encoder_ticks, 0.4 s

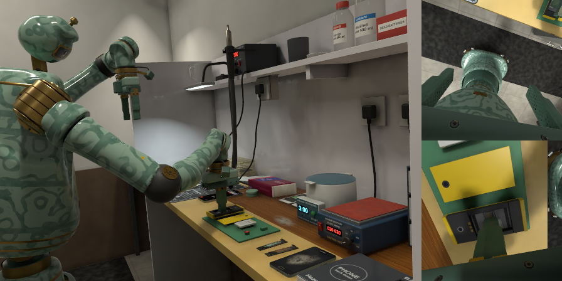R joints 55 22 -40 83 92 -134 -2, 551 -192 782, 0 0 -100, -100 6 0, 0. L joints 134 13 -89 109 -91 106 -118, 346 -5 1094, 0 0 -100, 0 -100 0, 110. Torso joints 251. Camera 49 -1081 1103, 47 88 -10, 87 -48 -8
2674,2296,1588,2998,3098,523,2030,0,3569,2197,1037,3288,1009,3257,704,110,251

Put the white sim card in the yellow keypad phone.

2685,2303,1580,3012,3128,502,2058,0,3570,2197,1038,3289,1010,3258,705,110,251
